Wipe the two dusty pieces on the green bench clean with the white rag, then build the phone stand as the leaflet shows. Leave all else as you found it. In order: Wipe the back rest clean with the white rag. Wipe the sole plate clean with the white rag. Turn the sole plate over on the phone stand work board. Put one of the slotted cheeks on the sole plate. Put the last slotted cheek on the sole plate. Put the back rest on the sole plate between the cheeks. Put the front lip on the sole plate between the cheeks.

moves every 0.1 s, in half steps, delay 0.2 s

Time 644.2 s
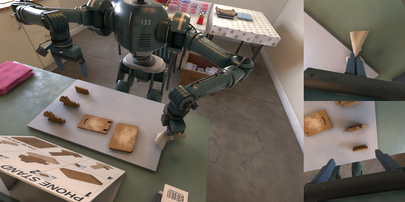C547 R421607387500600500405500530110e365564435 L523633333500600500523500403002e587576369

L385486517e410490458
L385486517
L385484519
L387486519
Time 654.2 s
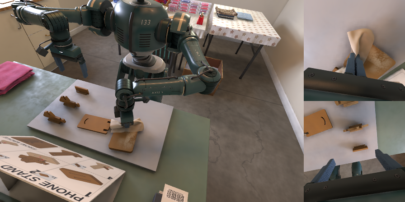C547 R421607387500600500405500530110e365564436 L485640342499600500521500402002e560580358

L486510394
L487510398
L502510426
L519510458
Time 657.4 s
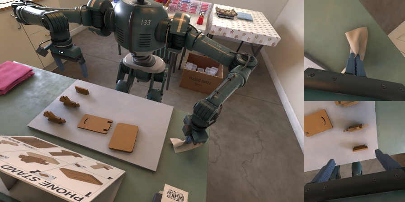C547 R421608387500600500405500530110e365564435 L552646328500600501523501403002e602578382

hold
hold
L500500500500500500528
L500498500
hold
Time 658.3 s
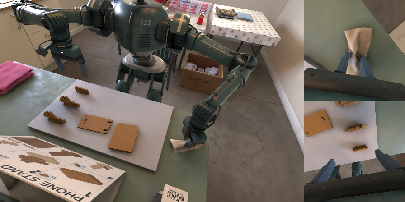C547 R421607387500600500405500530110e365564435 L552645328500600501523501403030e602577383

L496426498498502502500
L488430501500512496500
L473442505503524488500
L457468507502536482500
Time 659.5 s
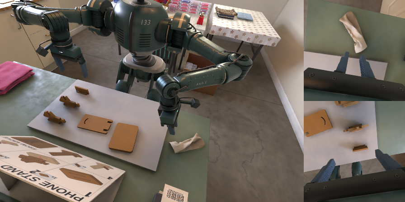C547 R421607387500600500405500530110e365564435 L530626332529595486455500411030e583571366

L437504503484552482500
L437504505482552484500
L437504503479552486500
L435504503479552488500
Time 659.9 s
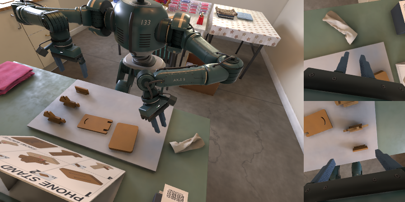C547 R421607387500600500405500530110e365564435 L517627333533587463425500434030e572571361

L433502505477550489500
L431502504477550491500e459494489
L431502504477552493500e465494492
L431502504476552495500e475494493
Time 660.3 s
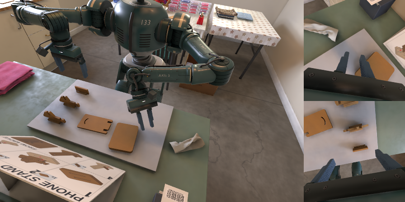C547 R421607387500600500405500530110e365564435 L503627334522576439406500466030e563571359

L431502506476550499500
L437504509478544502500
L449504506482536502500
L471502505490522501500
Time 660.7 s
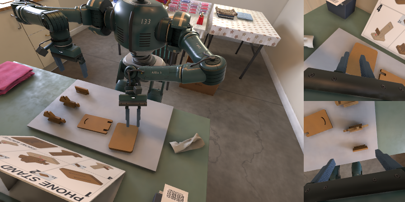C547 R421607387500600500405500530110e365563436 L488628335497563422400500503030e557570357

L492500501
hold
hold
L500500500500500500500
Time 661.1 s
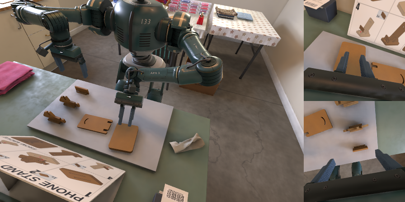C547 R421607387500600500405500530110e365563436 L483628336487558419401500516030e557571357

hold
L500504498500500500540
L500510496500500500540
L501516492500500500540
L499520492500500500540
L499522490500500500540
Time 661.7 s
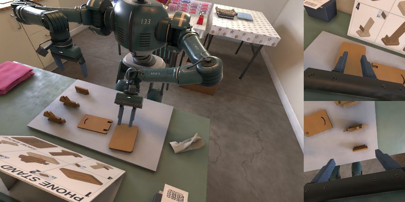C547 R421607387500600500405500530110e365563436 L483630335487558419401500516045e557572357

L499522490500500500540
L499522492500500500540
L499520492500502500533
L499520492
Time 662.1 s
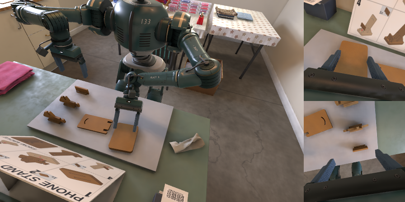C547 R421607387500600500405500530110e365563436 L482634333487558419401500516081e556574357

L499518492500500500500
L499518492
L499518492
L499518494
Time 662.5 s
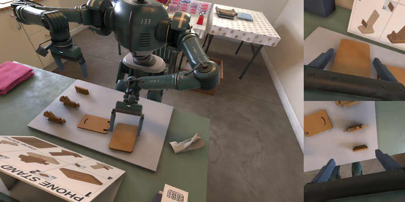C547 R421607387500600500405500530110e365563436 L482638331486558419401500517110e556576357

L499516494
L498512496
hold
hold
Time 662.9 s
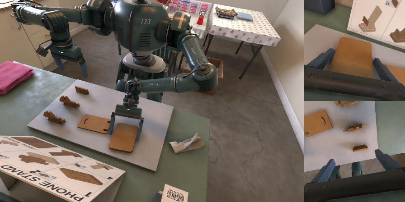C547 R421607387500600500405500530110e365563436 L482642330486558419401500517110e555578357

hold
L500500498500500500460
L500500498500500500460
L500500500500500500460
L500500500500500500490
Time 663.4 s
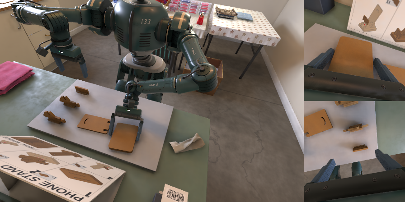C547 R421607387500600500405500530110e365563436 L482642329486558419401500517102e555578357

L500500500500500500490
L500500500500500500490
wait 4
L502468504506498499500
L505438507516494498500
L509428511533488496500
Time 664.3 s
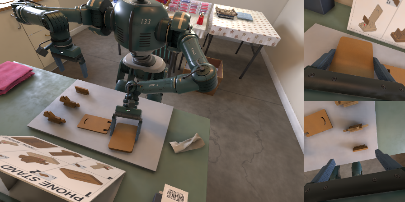C547 R421607387500600500405500530110e365563436 L482642329486558420401500517099e556577357

L512436515547484495500
L512452521553482496500
L513468524555482498500
L511484523554482500500e508484503
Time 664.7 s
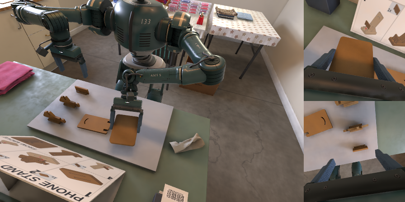C547 R421607387500600500405500530110e365563436 L484628332495578437400500508099e560566358

L511492523554482502500e504492502
L509500525554482502500
L509500525554482504500
L509502525554482506500
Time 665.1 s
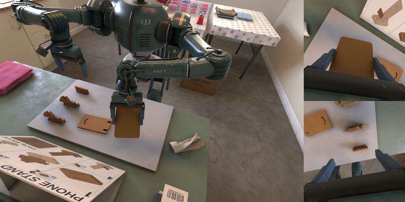C547 R421608387500600500405500530110e365564435 L487625337501596473400500494099e561565358

L509500525551482508500
L507498525551482510500
L507498525553482512500
L505498525553482512500
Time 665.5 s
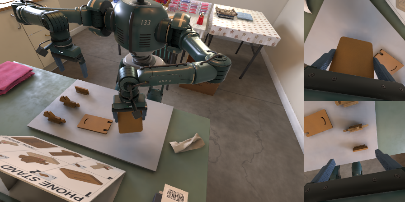C547 R421607387500600500405500530110e365564435 L488625343498599512402500481099e562570358

L505498523549484514500
L504510519539486512500e508530503
L502526514529490509500e508528505
L501534508515494506500e502522502
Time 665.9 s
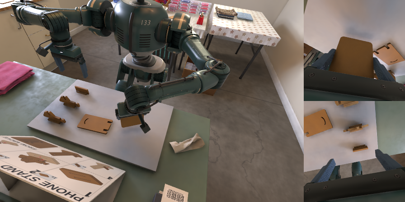C547 R421607387500600500405500530110e365564435 L490625348485587546405500469099e564577359

L500530502
L500518500
hold
hold
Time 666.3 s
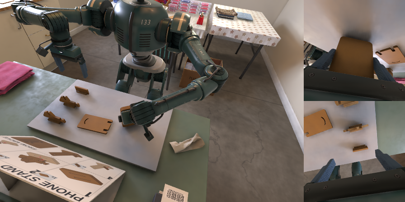C547 R422607387500600500405500530110e365564435 L490630349480582554406500466099e565580359

L500506500500500498511
hold
L500504500
L500494498
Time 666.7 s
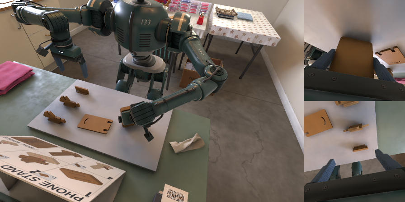C547 R421608387500600500405500530110e365564436 L490631349480582554406500465109e564581359

L503472490
L506450483
L508434479498500500500
L508426481492500497500
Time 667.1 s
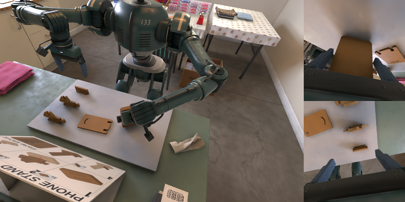C547 R421607387500600500405500530110e365564435 L490626347480582554406500466110e564578359

Re500500500 L503422494475500491500e508442501
L495426509459500485500
L492444517452500482500
L492466517450500480500
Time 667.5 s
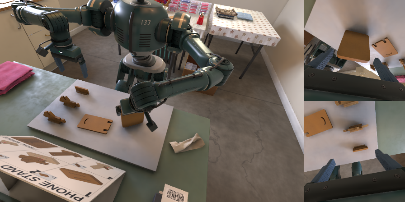C547 R421607387500600500405500530110e365564435 L491610346485591539406500465110e565567359

L494482517448500480500
L492490519448502480500
L492496521448502480500e475454503
L492498519450500480500
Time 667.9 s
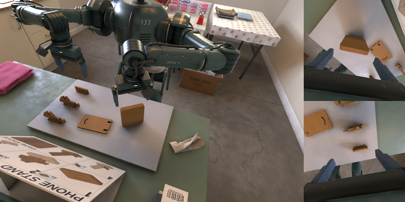C547 R422607387500600500405500530110e365564435 L490605350499600502406500465110e564558360

L494504519450500480500
L494512519448500480500
L492526521448500480500
L490540521450500482500e409474502
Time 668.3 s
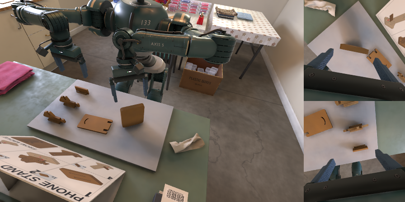C547 R422607387500600500405500530110e365564435 L488606354514592464406500465110e554550360

L492548519455500485500e402466511
L494546515463500486500e401466519
L497530510479500492500e436482515
Le477494505
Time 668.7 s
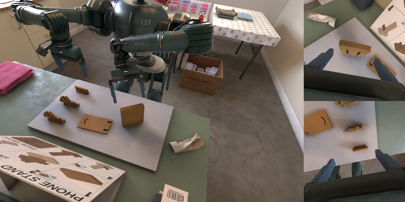C547 R421607387500600500405500530110e365564435 L487615358524573436406500465110e534543362

hold
hold
L503520488
L509536477
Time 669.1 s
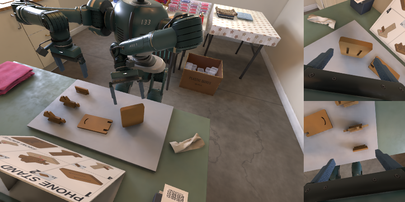C547 R422607387500600500405500530110e365563435 L486616359525570433406500465110e531543363

L513544471502498498500
L513544471
L511540473
L508534479
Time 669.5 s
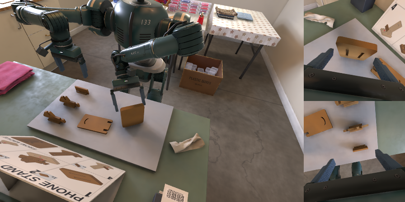C547 R421607387500600500405500530110e365564436 L489625353526571434407501464110e533548361

L506520487
L502508496
hold
hold
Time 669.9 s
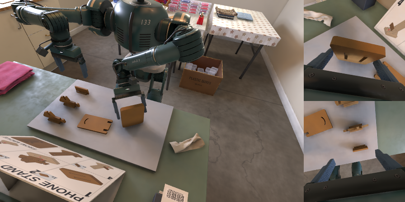C547 R421607387500600500405500530110e365564436 L490630350526571434407501464110e534551360

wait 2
L500500500500500500460
L500500500500500500460
L500500500500500500460
L500500500500500500490
L500500500500500500490
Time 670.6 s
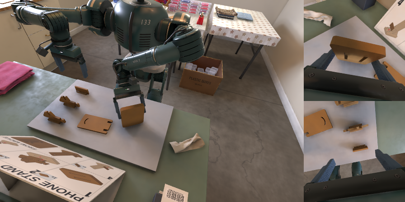C547 R421607387500600500405500530110e365564436 L490630350525571434407500464100e534551360

L500500500500500500490
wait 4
L500474502510504503500
L499452506519508506500
L501454512533512512500
L502470518545514515500
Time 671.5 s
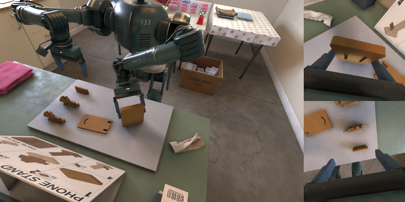C547 R421608387500600500405500530110e365564436 L490626350523574437406501466099e539547360

L504482521551516516500
L503490523553518514500
L503496523553518512500
L503500523553518510500
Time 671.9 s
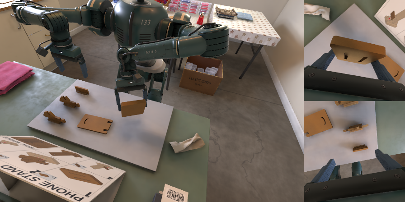C547 R422607387500600500405500530110e365564436 L490620354509593463403500477099e558548361

L505500523551518508500e532528502
L507500523552518506500e520530498
L507500525554518504500e509532495
L507504525554518502500e499536492
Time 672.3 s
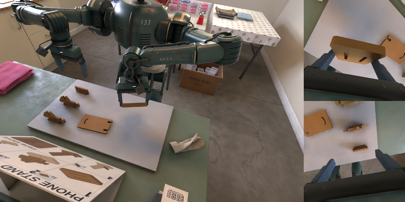C547 R421608387500600500405500530110e365564436 L491620359500600501400500491099e566554361

L509514523552518500500e485544488
L509528523552518500500e481550488
L511548523555518498500e471562487
L512566521551518496500e459568485
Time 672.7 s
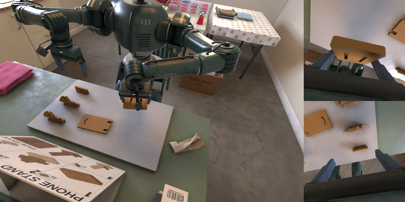C547 R421607387500600500405500530110e365564436 L493622364502592540400500504099e564563359

L510576517541514495500e461566492
L507574511527510495500e466556496
L506558505512504497500e480540500
L502536502e488520499
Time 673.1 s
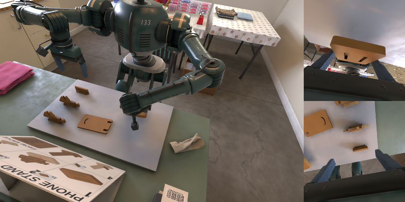C547 R421607387500600500405500530110e365564435 L495636368511572568401500516099e556577357

L500518500
hold
hold
hold
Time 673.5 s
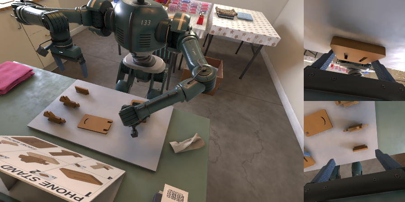C547 R422607387500600500405500530110e365564435 L496642369512570570401500517099e555579357

R495508493500516500460 L500508500500500500511
R489514487500534500460
R486520484500548500460 L498502500
R486522484500554500460 L498496498
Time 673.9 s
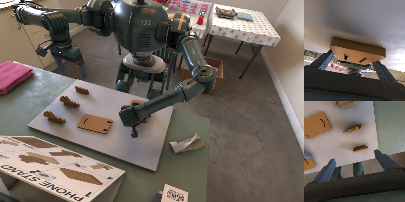C547 R420609386500600500409500541097e365565436 L496643369512570571401500517110e554580357

R486524482500556500460 L499476490
R484524480500556500460 L498452480
R484522480500556500464 L497438473
R484522482500558498500e500502502 L504434468496500502500e502462500
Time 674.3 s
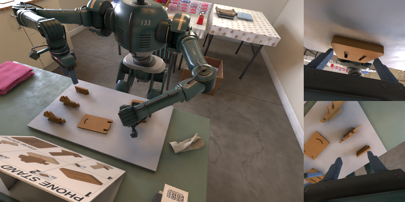C547 R417614382500600500433499574061e364567435 L495638367512570570401500517110e555578357

R484524482500558500500 L534442464488502503500e532456504
R484522482498556500500 L569452459479500504500e569458514
R486524482500556500500 L595466460471500505500e594462525
R484524482500556500500 L605476460467500504500e603466536
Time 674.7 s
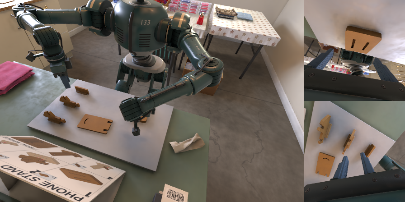C547 R414619378500600500470500595034e364567435 L502625359511576564402500517110e562569358

R484522482500556500500 L609480460467500504500e600472543
R486522482500556500500 L607482462469500505500e597484551
R488520485500550500500 L594482466471502505500e581490549
R489516487500540500500 L576484472477502503500e562492543
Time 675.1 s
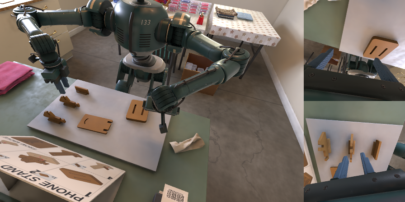C547 R410624374500600501512499599034e365569435 L525621350507590544401500517110e584564367

R493510493500524500500 L542490483488500501500
R496504498 L515498494496500500500
hold
hold
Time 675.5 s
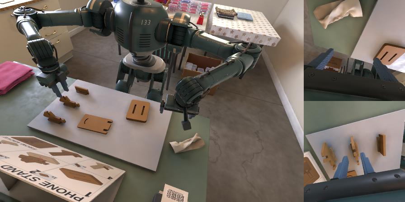C547 R409626373500600501531499595034e365570434 L536619346506594534402500517110e592563373

hold
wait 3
R502500502
hold
R500500500
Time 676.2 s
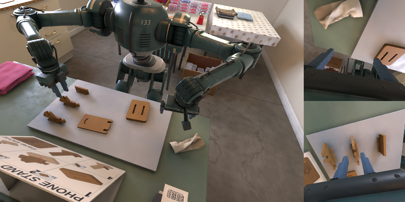C547 R409626373500600500531499595034e365570434 L536619346506594534402500518110e592563373

hold
R500518500
R502548502498500502500
R500568502
R500572502
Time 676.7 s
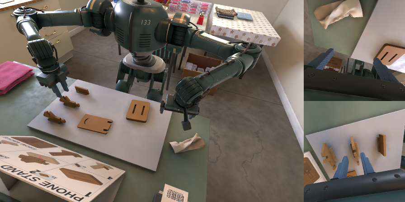C547 R409629373500600500531500595034e365572434 L536619346506594534402500518110e592563373

R500554500
hold
R500504500
hold
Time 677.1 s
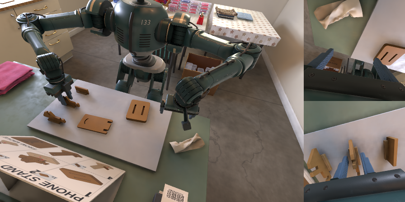C547 R409642373500600500531500595034e365576434 L535619346506594534402500518110e592563373

R500500500
R500500500500500500466
hold
hold
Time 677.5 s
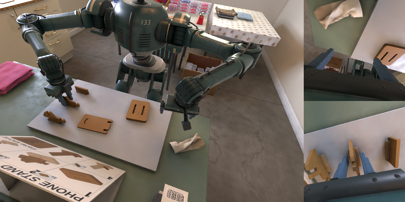C547 R409642373500600499531501595032e365576434 L536619346506594534402500518110e592563373

hold
hold
hold
hold
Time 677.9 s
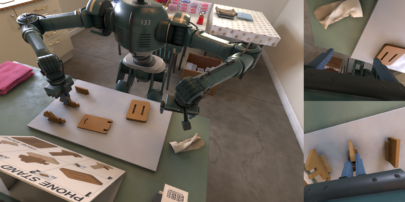C547 R409642373500600499531501595008e365576434 L536619346506594534402500518110e592563373

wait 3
R514474498500492500500
R534450498500482500500
R569456496500464500500 L500500500
R595478493502450500500
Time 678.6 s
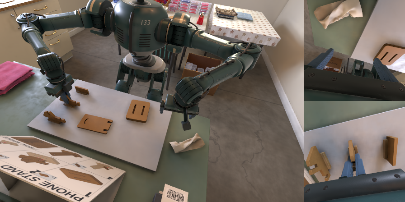C547 R412637373500600499525501597008e366575433 L535619346506594534402500518110e592563373

R606488490502444500500
R608490492500442500500e552492429
R610490492500442500500e556488432
R610490492500442498500
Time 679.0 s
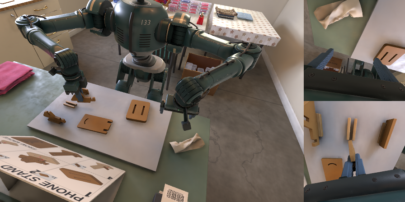C547 R434633371499600500485500599008e375573418 L535619346506594534402500518110e592563373

R608488492500442498500
R608488492500442500500
R608490492500442500500
R608490492500442500500
